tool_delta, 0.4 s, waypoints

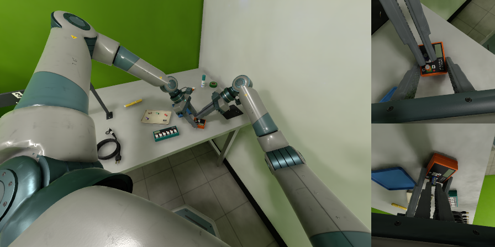R 76 486 487, -67 74 1, -1 0 -100, 8. L 61 528 482, 55 82 -16, -29 0 -96, 54. Camera 549, 0 75 66, 100 0 0

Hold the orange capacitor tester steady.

R504501504500500500492 L500500500500500500490
